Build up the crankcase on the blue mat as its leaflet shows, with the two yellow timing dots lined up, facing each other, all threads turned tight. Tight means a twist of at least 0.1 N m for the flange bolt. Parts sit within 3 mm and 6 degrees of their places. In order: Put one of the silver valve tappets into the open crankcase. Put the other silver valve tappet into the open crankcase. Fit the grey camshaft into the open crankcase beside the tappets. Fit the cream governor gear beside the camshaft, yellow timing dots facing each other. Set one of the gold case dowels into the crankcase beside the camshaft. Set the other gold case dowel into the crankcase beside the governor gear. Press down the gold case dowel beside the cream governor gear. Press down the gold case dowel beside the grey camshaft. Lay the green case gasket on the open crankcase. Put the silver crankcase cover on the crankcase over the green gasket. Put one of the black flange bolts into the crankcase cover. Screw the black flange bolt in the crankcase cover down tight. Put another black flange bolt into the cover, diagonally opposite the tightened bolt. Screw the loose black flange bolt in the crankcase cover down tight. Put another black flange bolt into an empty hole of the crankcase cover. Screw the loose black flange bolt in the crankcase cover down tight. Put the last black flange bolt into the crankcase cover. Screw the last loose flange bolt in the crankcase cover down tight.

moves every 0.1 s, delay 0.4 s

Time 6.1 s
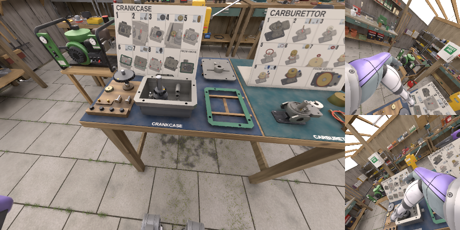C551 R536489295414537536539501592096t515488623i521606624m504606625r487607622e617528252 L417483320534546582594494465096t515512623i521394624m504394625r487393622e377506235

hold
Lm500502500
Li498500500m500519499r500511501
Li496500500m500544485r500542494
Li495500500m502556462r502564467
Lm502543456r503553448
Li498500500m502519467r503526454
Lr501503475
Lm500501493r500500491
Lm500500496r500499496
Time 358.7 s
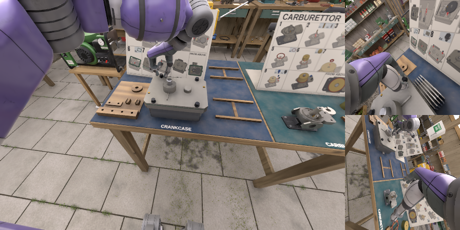C551 R604529276536591523446500584096t515488623i521606624m504606625r487607622e598486173 L490563354495600502593505463010t515471624i515436625m507457574r490460566e453507305

Lt500495500i501505500
L500500500500501500500t500495500i501505500
L500500500500502500500t500497499i500503499
L500500500500502500500t501491497i501509497m500500498r500500498
L500500500500503500500t501485494i502515494m500500497r500500497e497495498
L500500500500506500500t502483493i503516493e496491497
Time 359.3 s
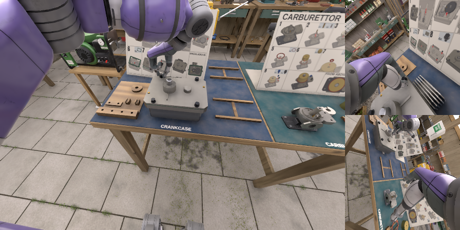C551 R604529276536591523446500584096t515488623i521606624m504606625r487607622e598486173 L490563354495600502593505463003t515466625i516440626m507457574r490460566e453507305

L500500500500513500500t501483494i503517494m500500497r500500497e491488496
L499500500500524500500i503517494m500500497r500500497
L499499500500541499500m500500497
L499500501500553499500m500500497r500500497
L499500501500557500500
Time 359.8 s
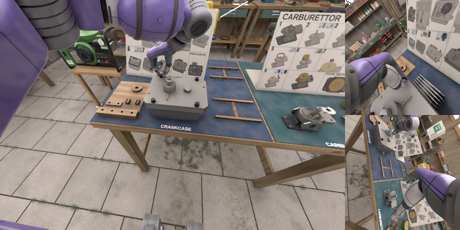C551 R604529276536591523446500584096t515488623i521606624m504606625r487607622e598486173 L490563354495600502590505457000t516464624i516442625m507456571r490460563e452505304

L499500500500559500500t502482494m500500497r500499497e443507484
L499500500500559499500
L499500500500556499500m500500497e457512483
L500500501500550499500r500499499
L500500501500543499500
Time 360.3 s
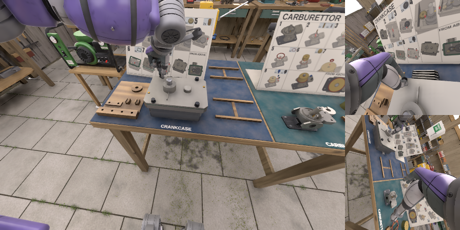C551 R604529276535591523446500584096t515488623i521606624m504606625r487607622e598486173 L490563355498600504536505407001t515465624i516442625m507456567r490460559e431502300

L500500501500541499500m500499499r500499499
L500500502500539499500
L500500502501540499500e501531508
L501500501501542500500e511542513
L500500501500548500500e526541519
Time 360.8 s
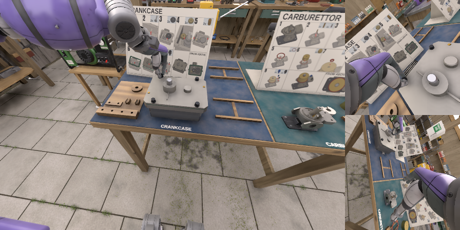C551 R604529276535591523446500584096t515488623i521606624m504606625r487607622e598486173 L490563354503600504444505417000t515464624i516442626m507456564r490458557e411508293

L500501501500552500500
L501501501500553500500
L501500500500550500500
L501500500500533500500
L501500500500514501500
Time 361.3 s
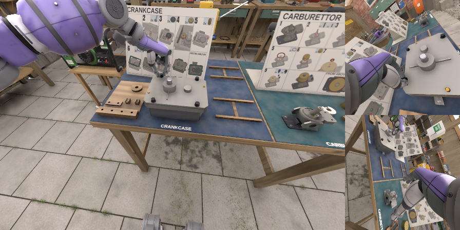C551 R604529276536591523446500584096t515488623i521606624m504606625r487607622e598486173 L490563355505600501402505479001t516465625i516442625m507455563r490458556e415525298

hold
hold
L500500500499499501500t499486495i502513495r500499500
L500500500500498501500t500495498i501505498
L500500500500495501500t500501500i500499500r500501500
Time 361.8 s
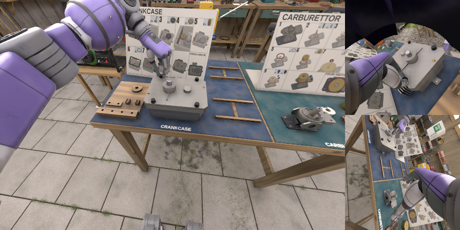C551 R604529276536591523446500584096t515488623i521606624m504606625r487607622e598486173 L490563355507600498411507545001t517465625i516442626m507455563r490458556e436527306

L500500500500493501500t500501500i500499500r500501500
L500500500500486500500t500502500i500498500e480498496
L500500500500477500500t500502500i500498500
L499500499500463500500t500504500i499495500m500500501r500500501
L499500499500451500500t499503500i499496500m500502504r500501505
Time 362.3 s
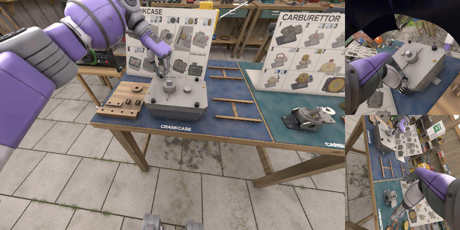C551 R604529276536591523446500584096t515488623i521606624m504606625r487607622e598486173 L490563355505600498409506542002t517466625i516441626m507455563r490457556e435527305

L499500499500448499500m500503505
L500499499500452499500t498501500m499500505r500501506e471485483
L501499499500455499500m499500504r500501505
L501500499500455499500t499500500r500501505
L500500499500455499500m500500502
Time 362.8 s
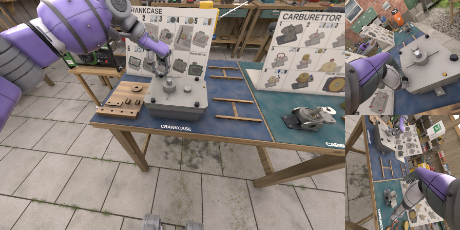C551 R604529276535591523446500584096t515488623i521606624m504606625r487607622e598486173 L490563355504600501401504490009t517470625i516437626m507456564r490458557e417526299

L500500500500452499500m500500502
L501500501500449500500m500500502
L501500501500445500500m500500502
L501499501500442500500m500500502
L501499501500441500500e554492520
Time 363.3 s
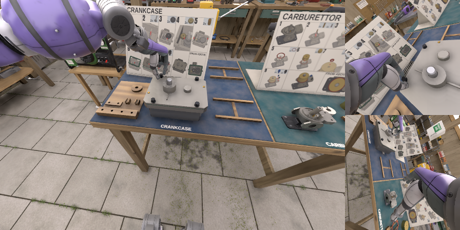C551 R604529276536591523446500584096t515488623i521606624m504606625r487607622e598486173 L490563354503600504442505419009t515471625i515435626m506457570r490460566e409519294

Re500500500 L501500500499441501500m500499502e558489517
L501501499499442501500e563477510
L501501499499442501500e564470502
L500498500500456501500e551478499
L501498499500479501500
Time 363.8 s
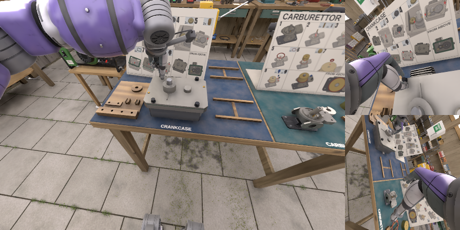C551 R604529276536591523446500584096t515488623i521606624m504606625r487607622e598486173 L490563355500600505526505404009t515471625i515435626m506457573r490460566e428515302

hold
L499500500
Lt500498500i500501500
Lt500494500i501506500
hold
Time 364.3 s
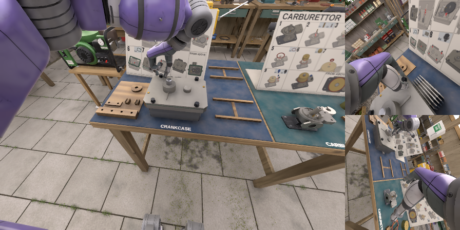C551 R604529276536591523446500584096t515488623i521606624m504606625r487607622e598486173 L490563354495600502593505463010t515471625i515435626m506456574r490460566e453505304

Lt500494500i501506500
Lt500494500i500506500
L500500500500501500500t500494498i500506498
L499500500500502500500t501488495i502512495m500500497r500500498
L499501500500503500500t501482492i503517492r500500497
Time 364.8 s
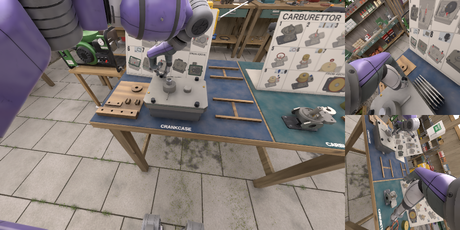C551 R604529276536591523446500584096t515488623i521606624m504606625r487607622e598486173 L490563354495600502593505463004t515467625i516439626m506456574r490460566e453506304

L500500500500503500500t501482493m500500497
L500499500500508500500m500500497r500500497e495491497
L500499500500515500500i503516494m500500497r500500497e490485495
L499499500500529500500m500500497
L499500501500545499500m500500497r500500497
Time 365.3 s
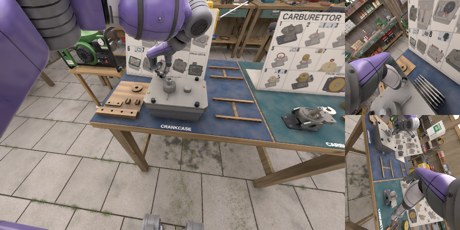C551 R604529276536591523446500584096t515488623i521606624m504606625r487607622e598486173 L490563354495600502592505460001t516465624i516442625m506456572r490460564e452505304

L499500501500555499500
L499500500500559500500m500500497r500499497e442502486
L499500500500560500500
L499500500500560499500t502482494m500500497r500499498e448512482
L499500501500555499500
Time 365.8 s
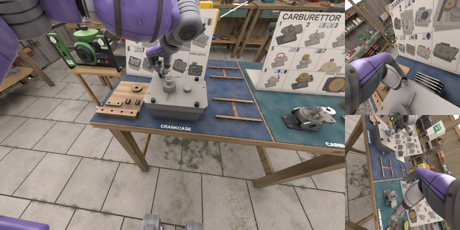C551 R604529276535591523446500584096t515488623i521606624m504606625r487607622e598486173 L490563355497600504567505426001t515465624i516442625m506456568r490460560e441501302

L499499501501547499500
L500500501501542499500m500499498r500499499
L500500501500541499500
L500499502500540499500
Re500500501 L500500502500540499500e503534509
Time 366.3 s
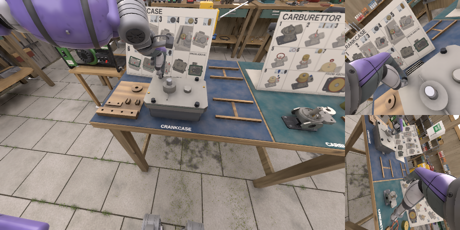C551 R604529276535591523446500584096t515488623i521606624m504606625r487607622e598486173 L490563354501600504468504405000t515464624i517442625m506456564r490459557e415505294

L500499502500544500500e515543515
L500500501500549500500
L500500501500551499500
L501500501500553500500
L501500500500547500500
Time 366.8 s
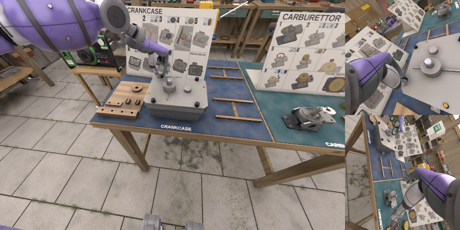C551 R604529276536591523446500584096t515488623i521606624m504606625r487607622e598486173 L490563355504600503413505452001t516465624i517442625m507455562r490458556e410517295

L501500500500527500500
L501499500500509500500
hold
hold
hold
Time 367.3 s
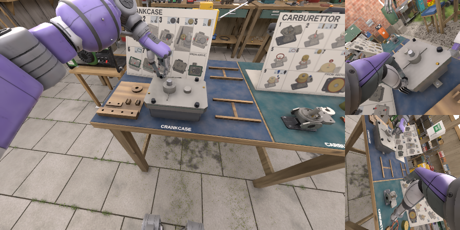C551 R604529276536591523446500584096t515488623i521606624m504606625r487607622e598486173 L490564355506600498408506538001t517464624i517442625m507455562r490458556e432527305

L500500500500499501500t500485494i502515494r500499500
L500500500500498501500t500493498i501507498
L500499500499496501500t500501500i500499500r500501500
L500499500499492500500t500501500r500501500
L500499500500486500500t500501500i500498500
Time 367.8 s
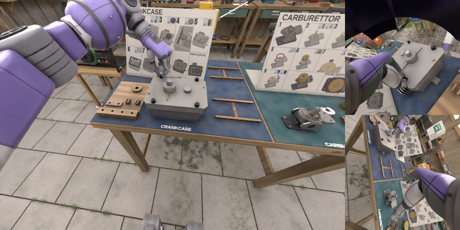C551 R604529276536591523446500584096t515488623i521606624m504606625r487607622e598486173 L490564355506600498411506545001t517464624i517442625m507455562r490458556e436526306

L500500500500478500500t500501500i500498500
L499500500500463500500t500503500i499496500e455499483
L499500500500450500500t500504500
L499499498500448499500m500500501r500500501
L500499498500452499500m500501505r500501505
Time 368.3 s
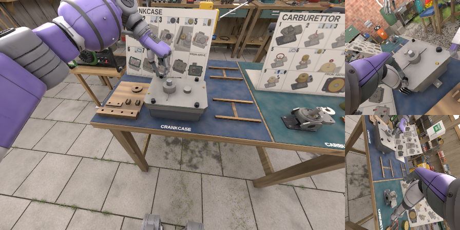C551 R604529276536591523446500584096t515488623i521606624m504606625r487607622e598486173 L490563355505600498405505530004t517467625i517440626m507455562r490458556e431527304

L501500499500456499500t499500500m500501504r500501507
L501500500500456499500m500501507r500501507
L500500500500456500500m500500503r500501505
L500500500500453500500
L501500500500449500500m500500502r500500502
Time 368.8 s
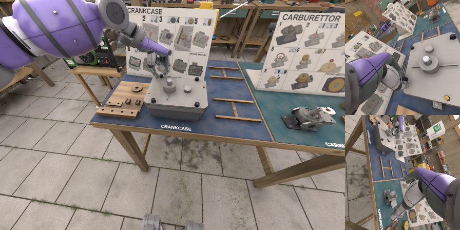C551 R604529276536591523446500584096t515488623i521606624m504606625r487607622e598486173 L490563355504600503414505449010t516471625i516436626m507456565r490459559e411523296

L501500500500446500500e532489516
L501499501500444500500
L500499501500441500500m500500502e553491520
L501500500499441501500m500500502e557493517
L501501499499441501500e563484512
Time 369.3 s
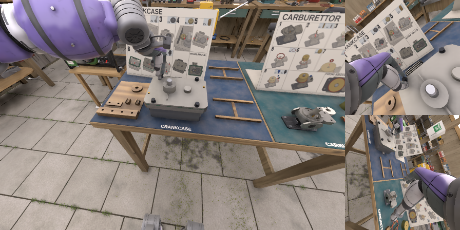C551 R604529276536591523446500584096t515488623i521606624m504606625r487607622e598486173 L490563354501600505482505402009t515470625i516436626m507456570r490460565e413517296

L501502499499441501500m500500502e563476504
L500499500500453501500e551481500
L501498499500476501500
L500500499
hold
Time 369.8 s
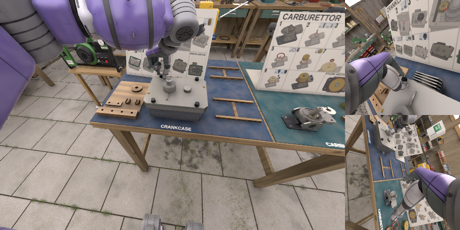C551 R604529276536591523446500584096t515488623i521606624m504606625r487607622e598486173 L490563354497600503576504436009t515470625i516436626m507456573r490460566e439511305

hold
Lt500494500i500506500
hold
Lt499494500i500506500
L499500501500501500500t500494500i501506500
L500500501500502500500t500493498i501507498
